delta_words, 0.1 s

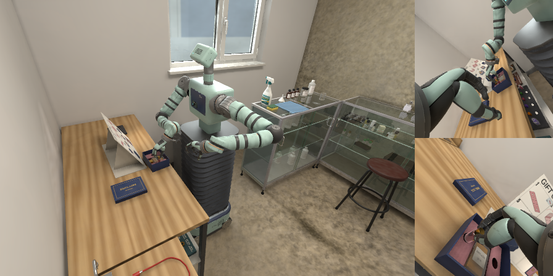R -269 783 1049, -7 100 -5, -81 -8 -58, 8, tips 13 29 104, 18 51 105, 3 48 104. L -43 633 883, -27 94 21, 74 34 -58, 33, tips 12 0 104, 16 -27 85, 1 -64 103. Base. Camera 864, 2 51 86, 100 -5 0

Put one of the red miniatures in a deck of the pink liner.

R left 1 down 6 tipaway 0 close 8t502509497i499492497m500499500 L right 0 close 1t500500500i500500500m500501500 B500500500
